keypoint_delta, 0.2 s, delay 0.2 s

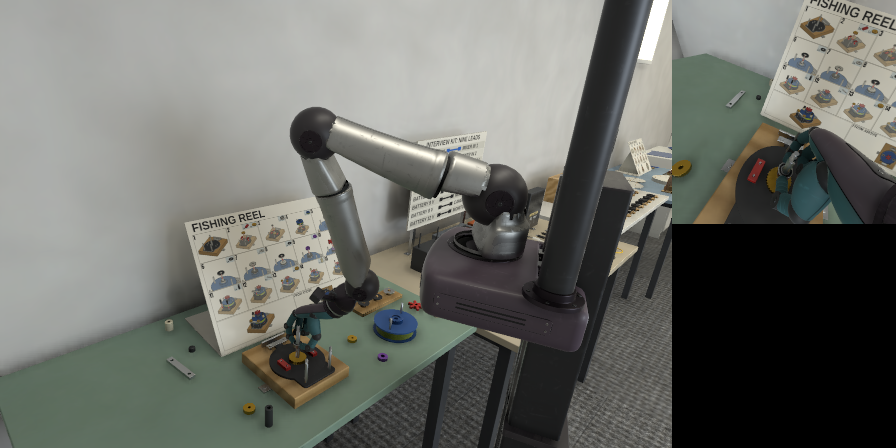R -56 661 901, -25 94 -24, -69 0 72, 8, tips 17 30 107, 19 62 109, 7 45 62, -10 43 55, -22 42 51. Base. Camera 732, 2 35 94, 100 -6 0

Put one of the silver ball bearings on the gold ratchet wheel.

R500529500494501506506501493t500505498i500492496m500500500r500500500l500500500 B500500500
